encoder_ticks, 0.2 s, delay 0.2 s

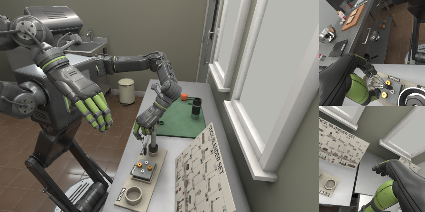R joints 3 137 28 116 120 -62 44, 392 -246 443, 0 0 -100, 100 0 0, 96, tips 15 -12 123, 21 106 124, 4 106 125, -13 107 122, -28 104 102. L joints 98 23 -98 84 134 -72 -72, 426 3 211, -2 0 -100, 58 81 -1, 32, tips 15 -22 124, 24 -69 125, 7 -70 125, -10 -43 56, -22 -42 51. Torso joints 445. Base. Camera 709 -551 721, -32 80 -51, 92 39 3
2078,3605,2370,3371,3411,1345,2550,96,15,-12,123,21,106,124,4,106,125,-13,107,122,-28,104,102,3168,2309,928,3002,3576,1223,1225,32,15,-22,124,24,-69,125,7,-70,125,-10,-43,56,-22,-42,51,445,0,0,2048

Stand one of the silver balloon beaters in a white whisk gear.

2079,3605,2370,3372,3412,1345,2550,96,15,-12,123,21,106,124,4,106,125,-13,107,122,-28,104,102,3136,2278,929,2958,3559,1215,1185,18,16,-31,122,23,-65,124,6,-66,124,-10,-43,56,-21,-41,51,445,0,0,2048
